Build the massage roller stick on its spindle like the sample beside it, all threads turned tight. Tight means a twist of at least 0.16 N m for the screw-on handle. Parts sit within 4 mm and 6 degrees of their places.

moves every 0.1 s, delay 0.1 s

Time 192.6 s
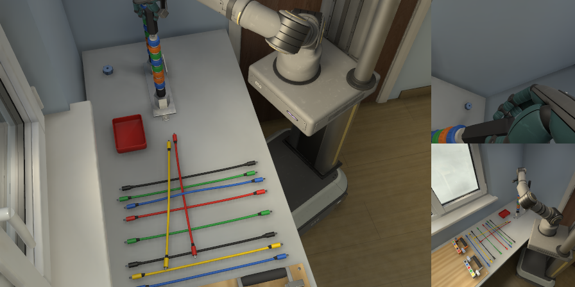C555 R455733521508598519407500538021t512521604i520553605m505555606e544700468

R514496509m500491496
R518497509t501515496i499493498
R518498508
R512499505
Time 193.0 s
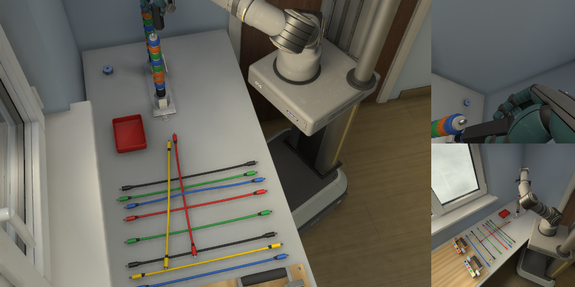C555 R460732524508598519407500538021t513521604i520554605m505555606e546699467

hold
hold
hold
R492500496
R485500492
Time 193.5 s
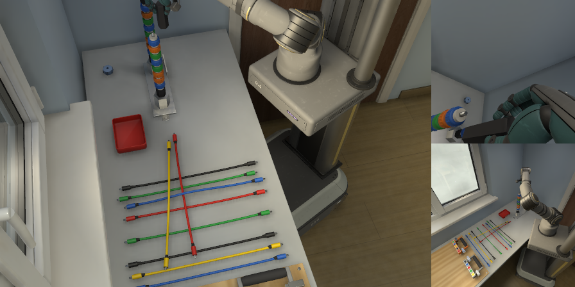C555 R462732525508598519407500538021t513521604i520554605m505555606e549699467

R481501489
R482502490
R487502493
R492502496
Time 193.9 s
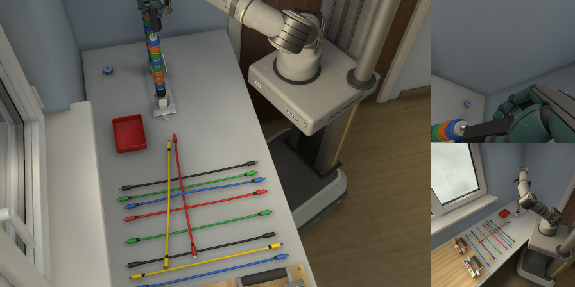C555 R456732521508598519408500538021t513521604i520554605m505555606e545700468

R496503498
R498503500
R499504501
R500504500
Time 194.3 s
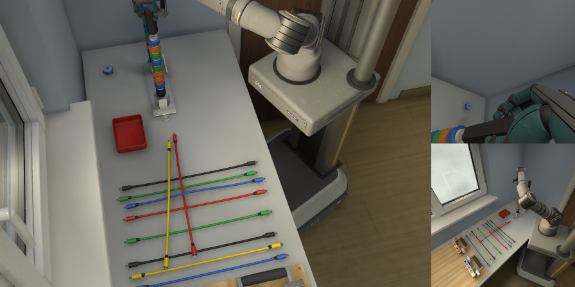C555 R454733520508598519407500538021t513521604i520554605m505555606e544701468

R500504500
R500504500
hold
hold
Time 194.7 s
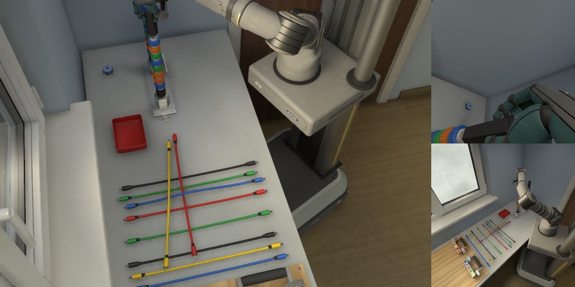C555 R454735520508598519408500538021t513521604i520554605m505555606e544701467

hold
R499500500
hold
Re506489507
Re511477516
Re515470523
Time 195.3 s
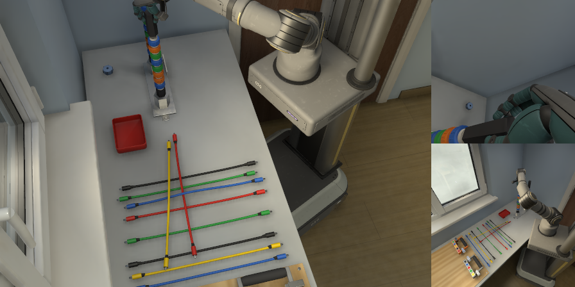C555 R454735520508598519408500538021t513521604i520554605m505555606e544700468

Re514471527
R500500500e513474528
Re511477529
Re509479529
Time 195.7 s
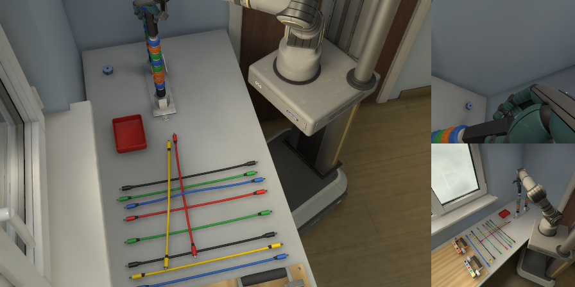C555 R454735520508598519407500538021t513521604i520554605m505555606e549689477

Re506485522
hold
hold
hold
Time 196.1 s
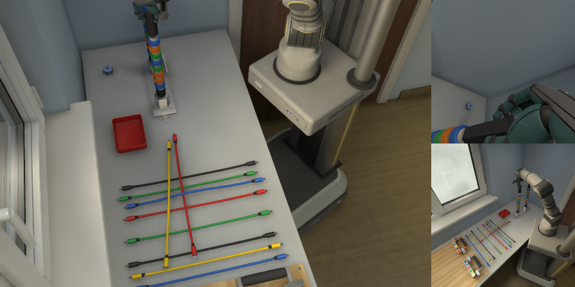C555 R454735520508598519407500538021t513521604i520554605m505555606e552683486

R499501500
R499503500
R499503500
R500503500500501500500
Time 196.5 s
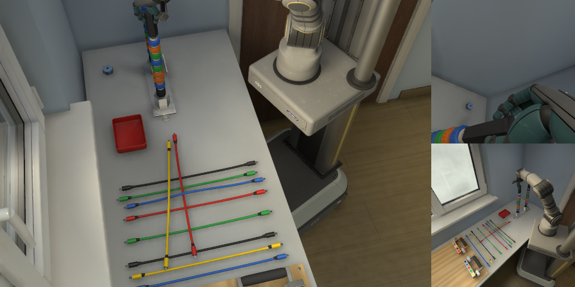C555 R454736520508598519407500538021t513521604i520554605m505555605e552683485

R499502501500510500500
R498500501500522500500
R496500502500538500500
R496500502500551500500
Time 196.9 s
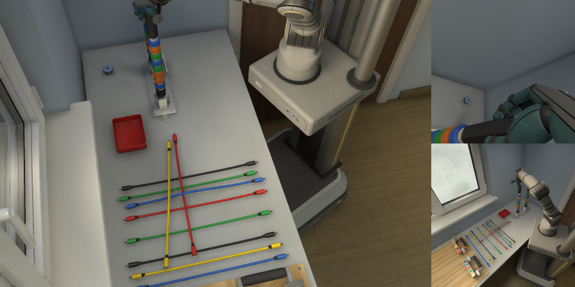C555 R454736521511598517416500554021t512521604i520554605m505555606e549686482

R496500504500559500500
R497500504500562500500t501516496m500490496
R498500505500562500500t502519495i498492497m500489495
R499500505500558499500t502521494i498491497m500488495
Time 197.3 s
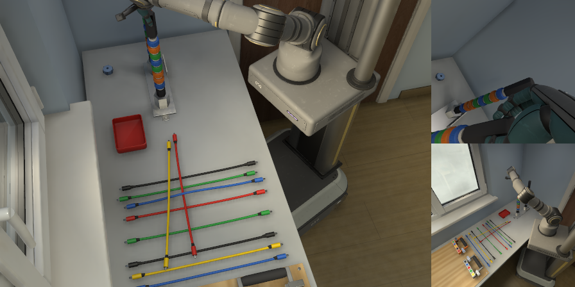C555 R453737521519598505476500597021t512520604i520554605m506555606e531701475

R500500504500540499500t502522493i498491497
hold
R501500500t503522493
hold
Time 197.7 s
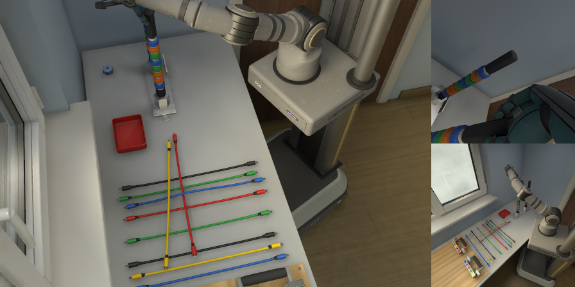C555 R453737522520598496521500598021t512521604i520553605m506555605e516710485

R500500500500500500500
hold
hold
Rt503516496i499493498m499490496
R499500500t501506499i500498499m500497499
